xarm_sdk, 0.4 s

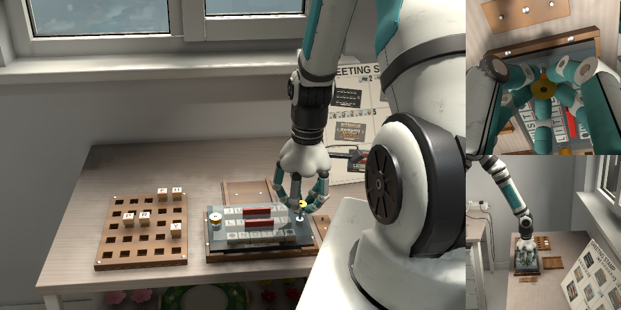R 280 -390 816, 0 0 -100, 62 78 1, 22, tips 0 -19 146, 18 -6 146, 11 15 146, -12 16 146, -18 -5 146. Base. Camera 100 367 1350, 35 -80 -48, -92 -40 -1
arm.set_servo_cartesian([280.3, -389.9, 816.0, 179.7, 0.1, 141.7])
arm.set_gripper_position(119)
arm.move_thumb(0.0, -18.6, 145.9)
arm.move_index(18.0, -5.8, 146.4)
arm.move_middle(11.2, 15.4, 145.7)
arm.move_ring(-11.6, 15.8, 145.8)
arm.move_little(-17.6, -5.4, 145.9)
base.move(0.0, 0.0, 0.0)

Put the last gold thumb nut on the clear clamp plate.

arm.set_servo_cartesian([280.7, -389.9, 805.8, 179.6, 0.0, 146.7])
arm.set_gripper_position(37)
arm.move_thumb(0.0, -16.8, 145.0)
arm.move_index(13.3, -4.0, 143.6)
arm.move_middle(10.1, 13.2, 144.8)
arm.move_ring(-9.5, 13.0, 144.2)
arm.move_little(-14.6, -5.4, 144.9)
base.move(0.1, 0.0, 0.0)
